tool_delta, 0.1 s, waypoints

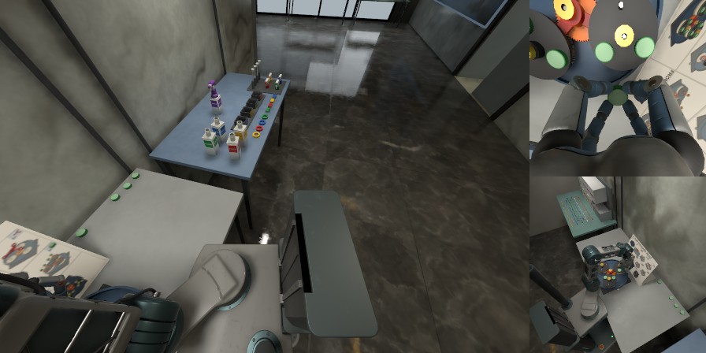R -570 572 23, 0 100 0, -79 0 61, 30, tips 0 -24 157, 24 0 157, 0 25 157, -25 0 157. Base. Head -90 52. Camera 744, 0 79 62, 100 0 0

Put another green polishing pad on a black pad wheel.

R538463500500500494486t500515493i478500489m500477489r521500490 B500500499 E501500
